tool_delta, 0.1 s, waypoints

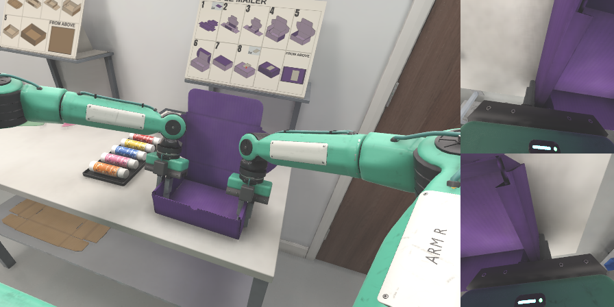R 69 499 427, -10 94 -33, 96 0 -29, 10. L -162 490 492, -12 92 -38, 95 0 -31, 10. Base. Camera 521, 4 55 83, 100 -7 0

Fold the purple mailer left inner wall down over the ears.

R501501513500492500498 L508500520500500499499 B500500500
